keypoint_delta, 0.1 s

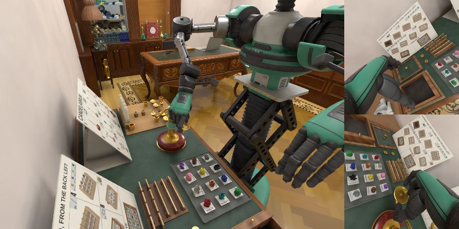R 47 410 553, 1 100 0, -36 0 -93, 33, tips 15 14 109, 15 80 110, 6 44 69, -10 41 61, -22 41 56. L 263 264 242, 0 100 -1, 91 0 40, 96, tips 15 12 123, 21 -106 124, 4 -106 125, -13 -107 122, -28 -104 102. Base. Camera 579, 0 53 85, 100 0 0

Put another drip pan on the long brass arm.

R500477513501501503497501495t500500500i500500500m500500504r500500505l500500502 L500500500 B500500500
